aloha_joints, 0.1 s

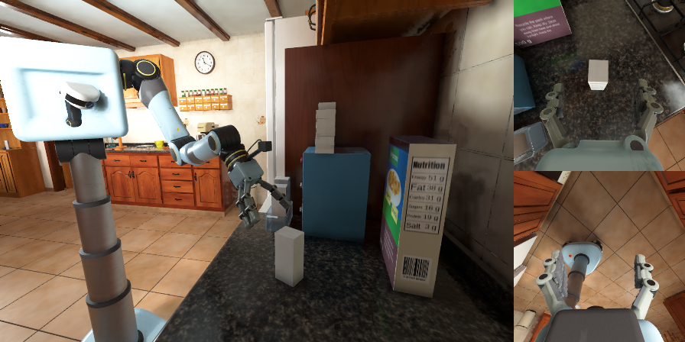R joints 30 0 86 0 -115 0, 516 -241 1029, 0 0 -100, 0 -100 0, 104. L joints 28 14 78 3 -64 -165, 664 394 1043, 65 20 -73, 29 -96 0, 104. Torso joints 632. Camera 1076 108 1257, -84 50 -21, 52 86 -3
[0.483, 0.248, 1.357, 0.047, -1.111, -2.884, 1.00, 0.516, -0.001, 1.496, -0.001, -2.008, 0.000, 1.00, 0.632]

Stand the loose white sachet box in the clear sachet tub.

[0.500, 0.245, 1.307, 0.046, -1.079, -2.890, 0.63, 0.517, -0.001, 1.494, -0.001, -2.008, 0.000, 1.00, 0.632]
